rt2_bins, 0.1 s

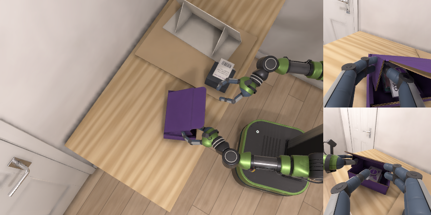R 549 -9 1019, 87 43 -22, 48 -85 22, 30, tips 0 -24 145, 12 23 146, -12 23 146. L 660 184 927, 94 -4 -33, 0 -99 12, 0, tips 0 7 144, 12 -7 145, -12 -10 145. Base. Camera 679 510 2144, 9 -32 -94, -96 -26 0

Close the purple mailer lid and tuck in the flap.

0 127 132 134 114 118 144 193 128 128 128 128 128 128 128 128 128 128 128 128 128 128 128 255 128 128 128 128 128 128 128 128 128 128 128 128
